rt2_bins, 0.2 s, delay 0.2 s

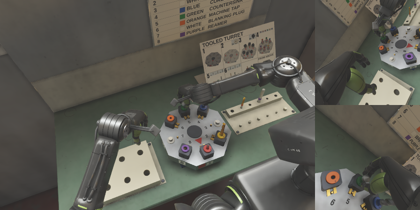R 532 76 148, 9 0 -100, 100 0 9, 19, tips 15 29 125, 24 63 126, 6 63 126, -10 43 56, -22 42 50. L 380 313 276, 0 0 -100, -86 51 0, 58, tips 15 -10 125, 24 -83 126, 6 -83 125, -10 -40 66, -21 -40 59. Base. Camera -42 339 929, 61 -15 -78, -34 -93 -10

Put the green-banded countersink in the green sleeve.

0 128 128 131 128 128 128 157 128 126 128 128 130 128 128 130 128 128 128 131 128 127 132 128 128 128 128 128 128 101 128 128 128 128 128 128 128 128 128 128 128 128 128 128 128 128 128 128
